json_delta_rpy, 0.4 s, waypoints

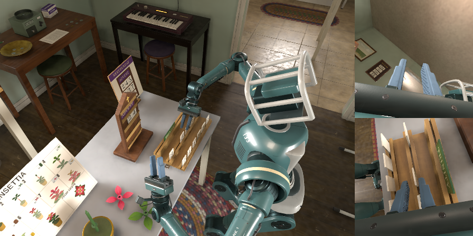R 412 -149 867, 11 56 -82, 98 -20 0, 20. L 431 222 1086, 24 -58 78, -82 30 48, 30. Base. Camera 212 730 1893, 18 -66 -73, -97 -26 0

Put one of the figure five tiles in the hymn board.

{"right": {"position": {"x": 1.0, "y": -1.6, "z": -32.0}, "rotation": {"roll": -0.1, "pitch": 0.0, "yaw": 0.1}, "grip": 0.17}, "left": {"position": {"x": 0.0, "y": 0.0, "z": -0.1}}}
